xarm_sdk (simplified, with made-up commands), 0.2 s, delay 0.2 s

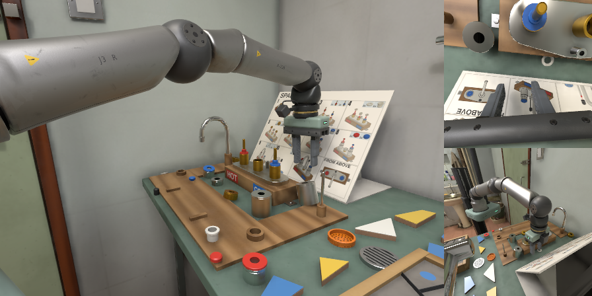R 753 -151 85, 1 -3 -100, 29 96 -3, 42. Base. Camera 76 -345 285, 80 56 -23, 56 -82 -4
arm.set_servo_cartesian([753.5, -150.9, 84.7, -178.4, 0.9, 163.1])
arm.set_gripper_position(321)
base.move(0.0, 0.0, 0.0)

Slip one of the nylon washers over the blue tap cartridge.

arm.set_servo_cartesian([752.7, -137.8, 85.5, -178.4, 1.0, 161.6])
base.move(-0.1, -0.2, 0.0)
